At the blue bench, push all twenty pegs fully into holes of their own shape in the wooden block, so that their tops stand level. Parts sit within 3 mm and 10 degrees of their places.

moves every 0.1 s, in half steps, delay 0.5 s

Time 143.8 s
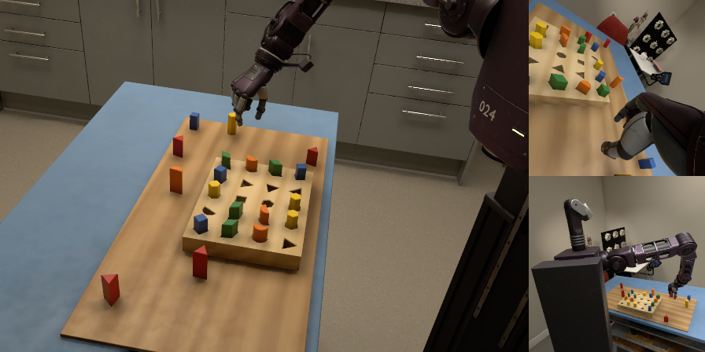C535 R499643507500600500426500433023t512514604i512564606m505536562r492533555l482533550e554546521

R499504502
hold
hold
hold
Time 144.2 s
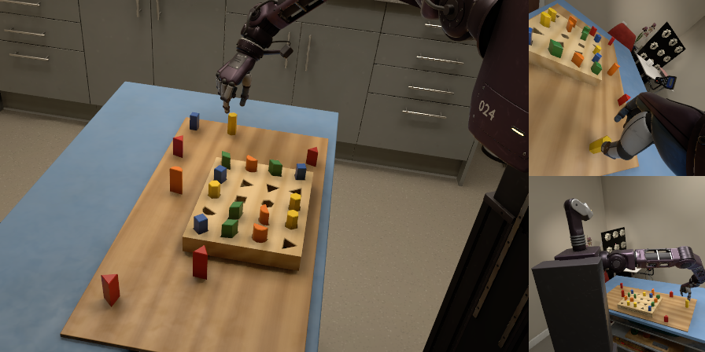C535 R491646525500600499436500424023t512514604i512564606m505536562r492533555l482533550e552563521

hold
R503496497
hold
hold
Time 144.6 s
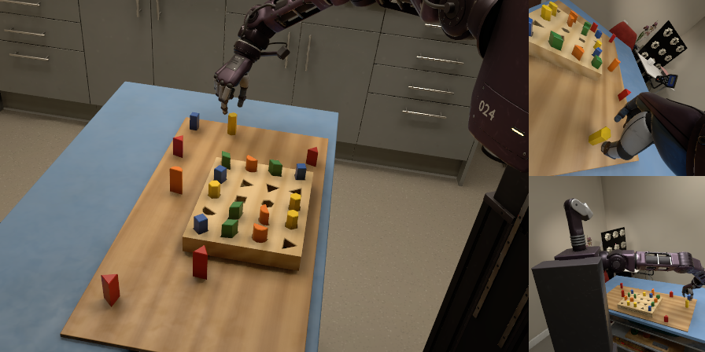C535 R490648527500600500436500423023t512514604i512564606m505536562r492533555l482533550e551568520

hold
R501522496t500505500i500494500
R501542496
R501538496t500505500i500494500
R501520498t500504500i500494500
